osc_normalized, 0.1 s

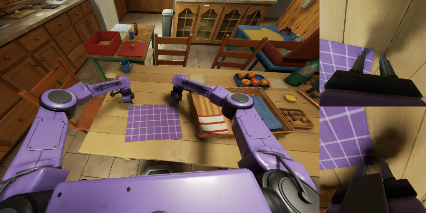R 604 -158 26, -6 0 -100, 100 0 -6, 42. L 604 189 26, -7 0 -100, 100 0 -7, 42. Base. Camera 122 -5 686, 57 -4 -82, -6 -100 0

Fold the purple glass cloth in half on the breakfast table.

[0.002, -0.005, -0.006, 0.000, 0.000, 0.000, 0.11, 0.000, 0.000, 0.000, 0.000, 0.000, 0.000, 0.11, 0.000, 0.000, 0.000]
